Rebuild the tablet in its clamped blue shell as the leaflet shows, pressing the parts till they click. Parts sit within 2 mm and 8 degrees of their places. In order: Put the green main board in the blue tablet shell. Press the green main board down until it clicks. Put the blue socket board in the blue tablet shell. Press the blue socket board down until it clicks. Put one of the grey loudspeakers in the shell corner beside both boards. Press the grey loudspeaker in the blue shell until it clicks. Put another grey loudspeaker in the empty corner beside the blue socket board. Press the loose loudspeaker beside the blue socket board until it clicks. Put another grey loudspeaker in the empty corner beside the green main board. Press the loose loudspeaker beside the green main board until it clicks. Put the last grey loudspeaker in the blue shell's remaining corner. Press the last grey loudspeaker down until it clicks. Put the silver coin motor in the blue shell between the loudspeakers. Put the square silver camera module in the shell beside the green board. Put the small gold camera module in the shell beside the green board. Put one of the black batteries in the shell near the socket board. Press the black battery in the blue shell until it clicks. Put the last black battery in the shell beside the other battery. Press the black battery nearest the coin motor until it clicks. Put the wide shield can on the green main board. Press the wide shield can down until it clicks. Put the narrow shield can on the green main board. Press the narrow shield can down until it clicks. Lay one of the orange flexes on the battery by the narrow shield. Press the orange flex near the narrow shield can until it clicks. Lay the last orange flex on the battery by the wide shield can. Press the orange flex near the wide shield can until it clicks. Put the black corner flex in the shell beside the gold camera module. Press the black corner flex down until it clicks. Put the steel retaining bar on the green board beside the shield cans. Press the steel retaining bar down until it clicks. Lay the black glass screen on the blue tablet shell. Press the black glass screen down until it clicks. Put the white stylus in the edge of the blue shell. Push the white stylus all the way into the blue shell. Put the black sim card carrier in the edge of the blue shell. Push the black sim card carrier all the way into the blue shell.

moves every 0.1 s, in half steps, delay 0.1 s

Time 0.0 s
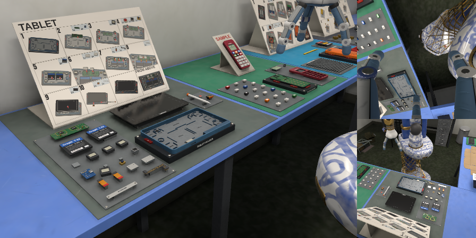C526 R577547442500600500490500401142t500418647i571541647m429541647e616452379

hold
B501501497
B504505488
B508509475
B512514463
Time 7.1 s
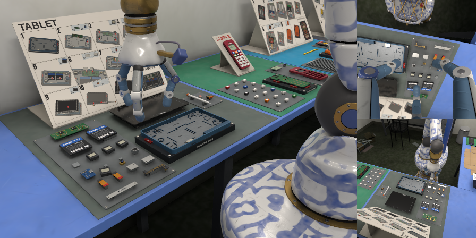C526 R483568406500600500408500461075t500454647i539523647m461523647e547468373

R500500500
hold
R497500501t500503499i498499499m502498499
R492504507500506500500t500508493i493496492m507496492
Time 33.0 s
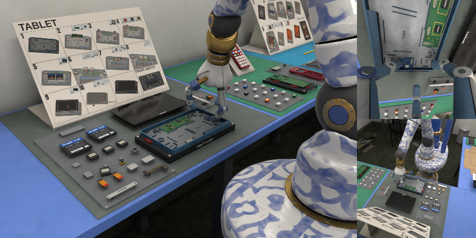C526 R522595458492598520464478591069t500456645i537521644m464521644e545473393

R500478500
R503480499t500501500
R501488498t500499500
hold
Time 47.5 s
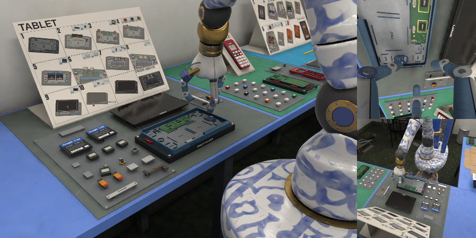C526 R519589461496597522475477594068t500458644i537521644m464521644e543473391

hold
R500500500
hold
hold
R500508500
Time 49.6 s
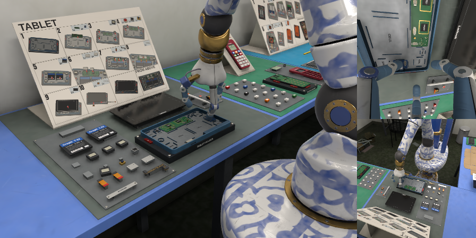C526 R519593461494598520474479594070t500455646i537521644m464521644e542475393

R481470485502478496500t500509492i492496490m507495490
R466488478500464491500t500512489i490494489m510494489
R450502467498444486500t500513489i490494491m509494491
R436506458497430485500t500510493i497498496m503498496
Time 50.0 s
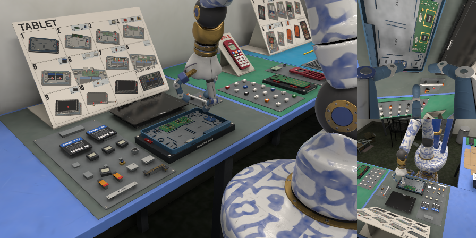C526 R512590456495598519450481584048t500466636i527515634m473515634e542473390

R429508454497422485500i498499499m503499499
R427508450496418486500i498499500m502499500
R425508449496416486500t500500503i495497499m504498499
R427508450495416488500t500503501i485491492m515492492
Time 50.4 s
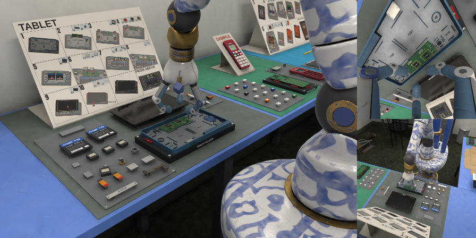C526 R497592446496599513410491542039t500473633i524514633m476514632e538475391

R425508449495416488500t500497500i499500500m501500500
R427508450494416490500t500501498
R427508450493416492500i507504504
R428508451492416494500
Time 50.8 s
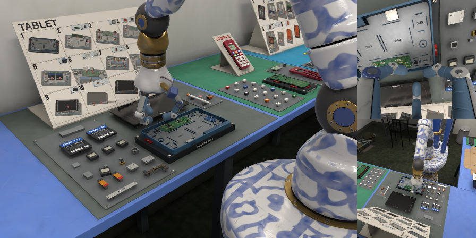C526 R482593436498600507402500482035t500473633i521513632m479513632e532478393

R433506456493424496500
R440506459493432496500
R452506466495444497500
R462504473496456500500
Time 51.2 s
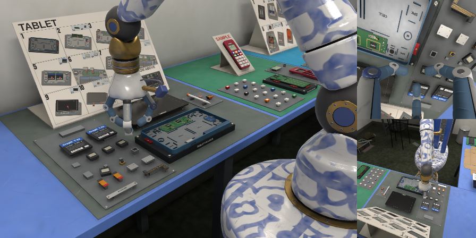C526 R469595427500600502423501437037t500474633i523513633m477514632e527483397

R475502483497472501500
R485500490497482501500
hold
R498500499
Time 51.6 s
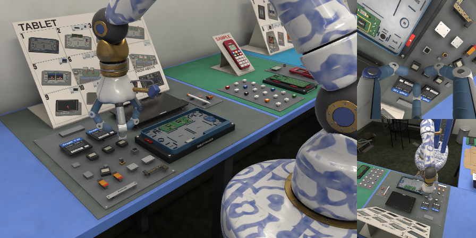C526 R465595424500600500433500426037t500474633i523513633m477514632e525484398

hold
hold
R502514501502500501500
R502526501
R500530500
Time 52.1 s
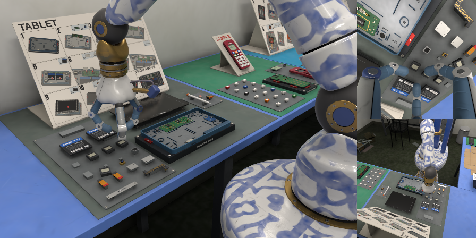C526 R465597424500600500433500426037t500474633i523513633m477514632e525485398

R500528500
R502524501
R502520501
R500510500
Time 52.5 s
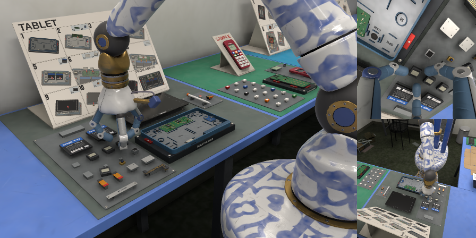C526 R465603425500600500433500426037t500474633i523513633m477514632e523487400

hold
hold
Rt500504500i497499500m502498500
Rt500506500i496497500m507496500
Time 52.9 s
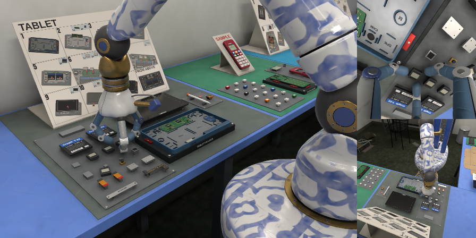C526 R465604424500600500433500426036t500474633i522513633m478513632e522487400

Ri496497500m508495500
Rt500504500i496497500m504498500
Rt500503500i495498500m504498500
Rt500499499i498500499m501499499
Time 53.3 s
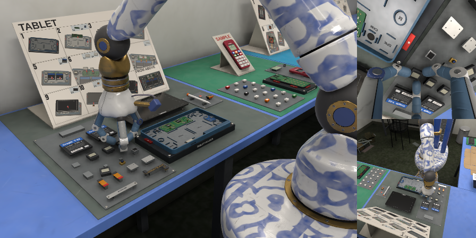C526 R465603424500600500433500426025t500480633i519510633m483510633e522487400

Rt500500498i496498497m504497497
Ri497498497m504498497
Ri498499498m503499498
Rt500501500
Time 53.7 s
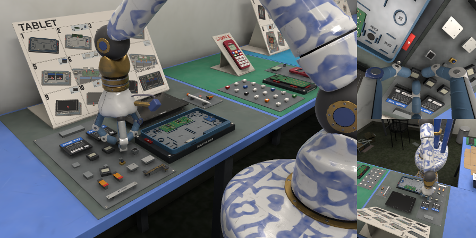C526 R465603424500600500433500426024t500479632i518510632m484509632e522487400

Ri499499500
hold
hold
hold
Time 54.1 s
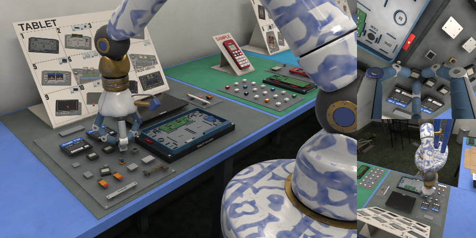C526 R465603424500600500433500426023t500479632i517510632m484509632e522487400

R500492500
R500480500
R502462501t500502499i498498499m502498499
R505452503m502498500
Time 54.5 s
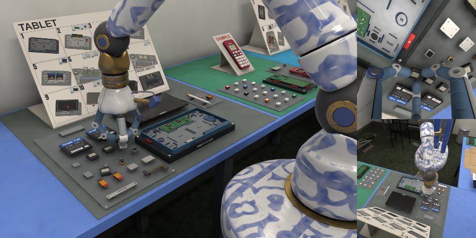C526 R465599424499600500433500426023t500479632i518509632m485509632e524485399

R519458512503500499500
R536472526503502499500
R560486545504506500500m502498499
R581496561505508503500
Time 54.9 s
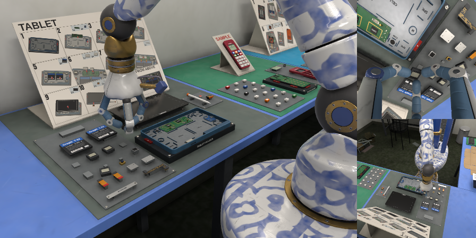C526 R473593430499600503432501427023t500479632i518509632m485509633e531481397

R594498570507508504500
R601500574510508503500
R603500574510508503500
R602500572510508503500
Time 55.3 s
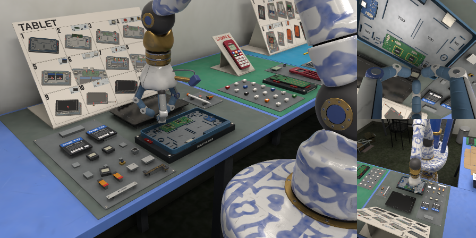C526 R493593444497600508428503431023t500479632i518509632m485509633e541477398

R592500566508508502500
R579500557506508501500
R561500543506506501500
R544502532
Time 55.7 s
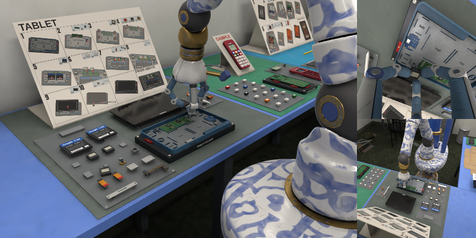C526 R510593456495599513424505435023t500479632i518509632m485509633e549475400

R525508517502502501500
R511514508
R504510502
R500504500501500498500
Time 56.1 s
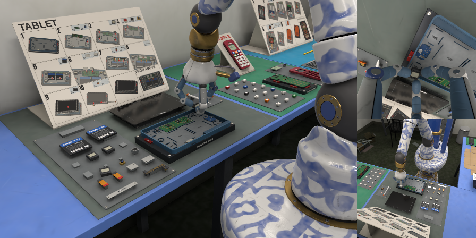C526 R514595459495599514423505436023t500479632i518509632m485509633e550476402

hold
hold
R500506500503500504500
R500514500506500505500
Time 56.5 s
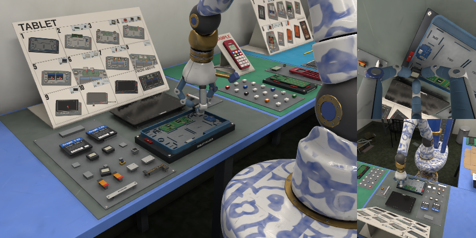C526 R513596459494599515424505436023t500479632i518509632m485509633e550476402

R501516498
R498512499504500502500i499498499
R500508500t500501500i500499500m501499500
R500502500t500499500i501500500m499500500
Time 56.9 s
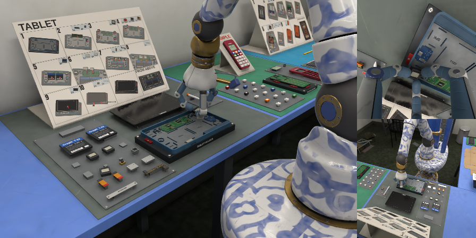C526 R513598459493598517423506436023t500479632i518509632m485509633e549477402

Rt500498500i501501500m498501500
Rt500497500i502502500
Rt500495500i504503500m493504500
R500500500t500497500m494504500
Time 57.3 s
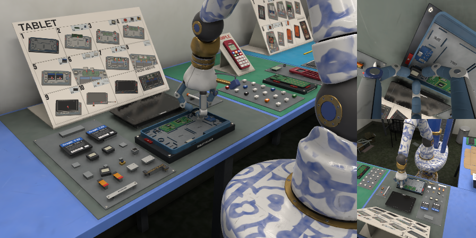C526 R513598459493598518423506436028t500476632i520511632m482510633e549477402

hold
hold
hold
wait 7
R500494500
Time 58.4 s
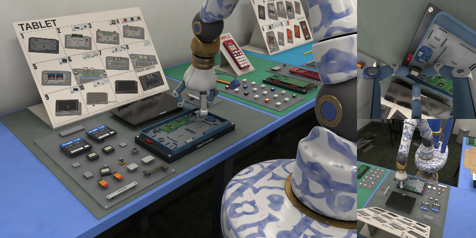C526 R513598459493598518423506436035t500474632i522512632m478513633e549477402

R500488500
R500480500
R501474503t500497501i502502500m498501500
R501474512t500493502i507505502m493504502
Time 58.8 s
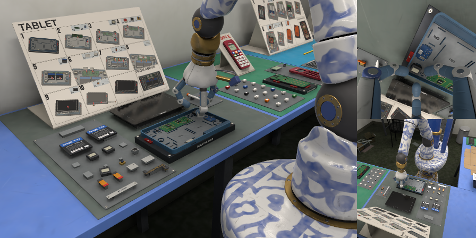C526 R513595459493598518423506436036t500474632i523512632m477513633e550475400

R499478520503502499500t500490507i512507509m488507509
R497482528504502497500t500487511i512507511m488507511
R498484530505500496500
R499486529505500496500i504502504
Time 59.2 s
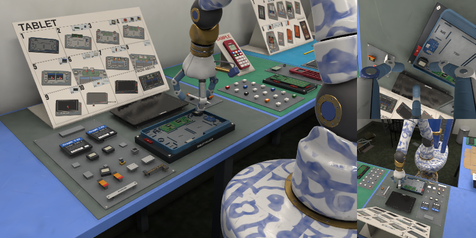C526 R513591464494598520423508437065t500460643i535520643m464520643e550475400

R499488524t500497502
R498492517503500499500t500499500i500500501
R500496513503500499500
hold
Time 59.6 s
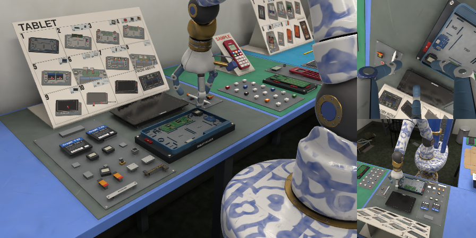C526 R513589468496598522423511437068t500458644i537521644m464521644e549476401

hold
hold
R500508500
R500516500
R500522500
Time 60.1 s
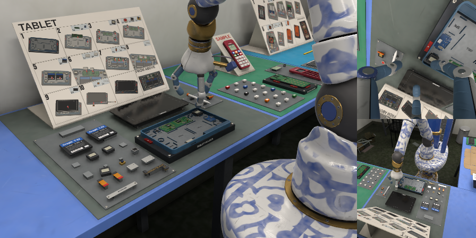C526 R513590469496597522423511437068t500458644i536521644m464521644e549477402

R500522500
R500520500
R500516500
R500516500
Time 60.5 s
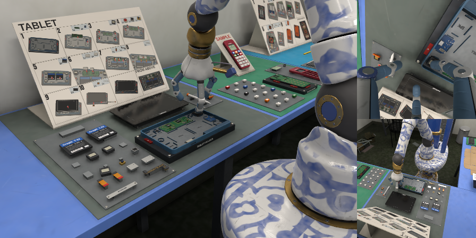C526 R513594468496598522423511437067t500458644i535520643m464521644e548478404

R499520502i502501501
R500518504
Ri504503503
Ri504503505
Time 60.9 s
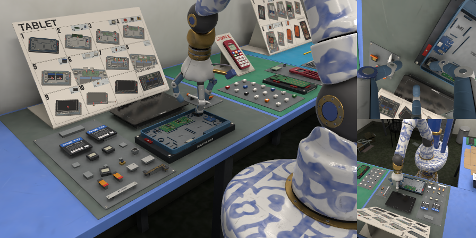C526 R513595468496598520423510436066t500458644i534519641m464521644e548478405

R500514504i505504505
R500512504i505504506
R500502504i506505506
R498488504
R493478496504502500500i507505504
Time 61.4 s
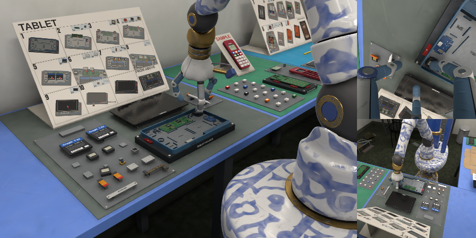C526 R513594468496598520423510437067t500458644i535520644m464521644e548478404

R483470484502502501500t500503497i501501498m503499497
R463480463497506501500t500507493i491494489m507496490
R443496445493508501500t500512489m510494489
R421508427491510500500t500511491i489494489m510494492
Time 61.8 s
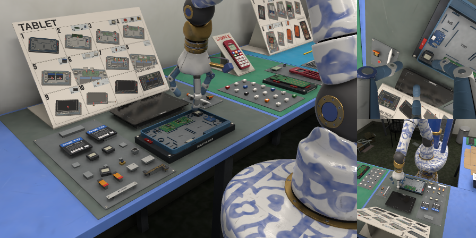C526 R507590463496598520421509439058t500463640i533519641m469518638e546476400

R410510417488512501500i491495494m503498496
R405512410488514501500i497498497m502499499
R403512409487514500500i498498499m502499500e446512483
R402510408487512500500t500500502i499499499m501499500
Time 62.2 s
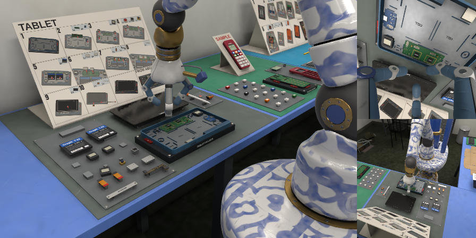C526 R489592446498599513416505446041t500473633i525514633m475515633e536478396

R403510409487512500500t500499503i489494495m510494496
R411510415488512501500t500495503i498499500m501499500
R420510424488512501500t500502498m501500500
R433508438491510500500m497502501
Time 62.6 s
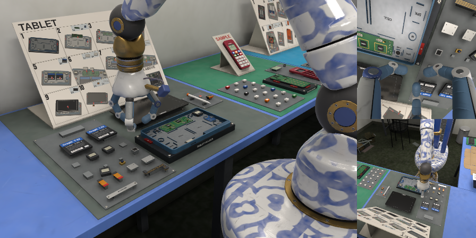C526 R469594428499600505411502454034t500470635i520511631m480511631e525482394

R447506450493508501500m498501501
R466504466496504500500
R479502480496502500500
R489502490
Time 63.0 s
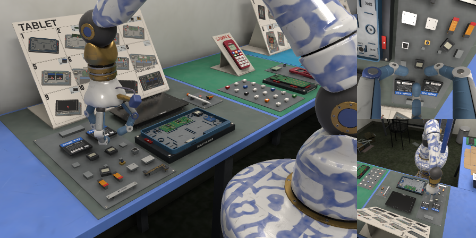C526 R459595418500600501409501458036t500474632i522513633m477513633e520485392

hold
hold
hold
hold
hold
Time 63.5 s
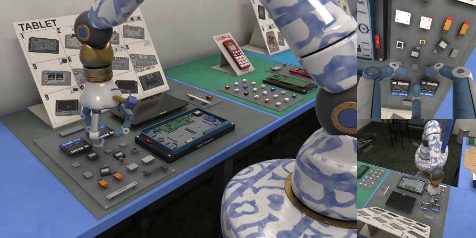C526 R458595418500600500409500458036t500474632i522513633m477513633e520485393

R503496499500506500500
R505492498500514500500t500499500
R512494495500532500500
R518500491500550500500
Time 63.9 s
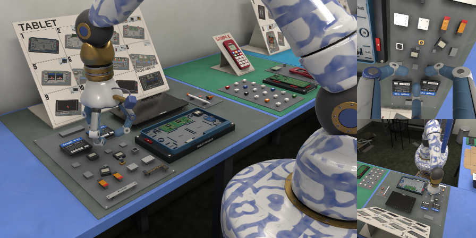C526 R460594417500600500405500469036t500473632i522513633m477513633e521484391

R524504488500564500500
R527502487500570500500
R526502489498564499500
R520502492498552499500
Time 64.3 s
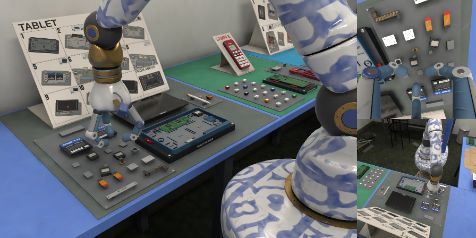C526 R465595415500600500401499515037t500473632i522513633m477513633e522481387

R513502493498536499500
R508502497500522500500
R504500497500510500500
hold
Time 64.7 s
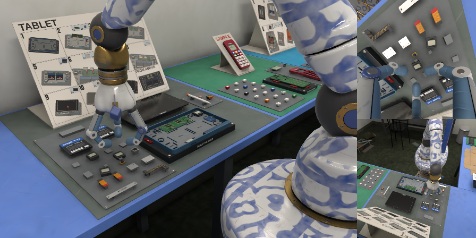C526 R467596414500600500406500534037t500473632i522513633m477513633e523480385

R500500500
hold
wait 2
R500512500
R500526500
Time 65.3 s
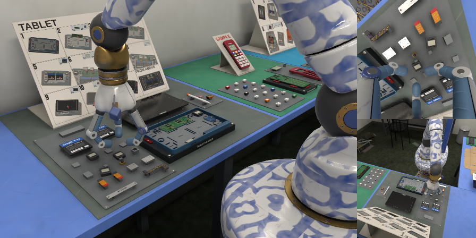C526 R467596414500600500406500534037t500473632i522513633m477513633e522481385

R500532500
R500530500
R500526500
R500520500
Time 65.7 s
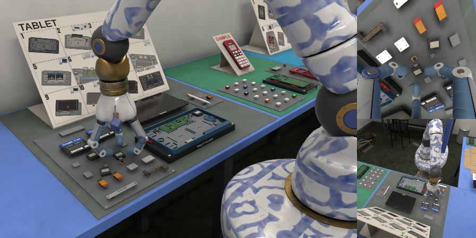C526 R467603414500600500406500534037t500473632i522513633m477513633e519483387

R500510500
hold
hold
Rt500503500i497499500m503499500
Rt500509500i496498500m504498500
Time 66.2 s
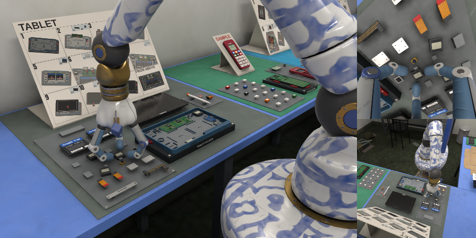C526 R467604414500600500406500534036t500473632i522513633m478513633e519484387

Rt500510500i496497500m504498500
Rt500504500i496497500m504497500
Rt500502500i496497500m504497500
Rt500497500i499500500m502499500
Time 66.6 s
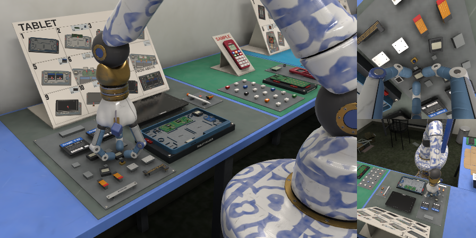C526 R467604414500600500406500534024t500481632i518510633m482510633e519484387

Rt500500499i497499498m503499498
Rt500501498i495498496m505498496
Ri495498497m504498497
Rt500503499m504498498
hold
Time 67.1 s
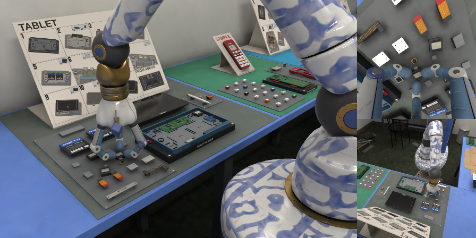C526 R467604414500600500406500534023t500480632i517509632m483509632e519484387

hold
hold
Ri496497498
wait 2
R500492500
R502482501
R502464501
R504452502
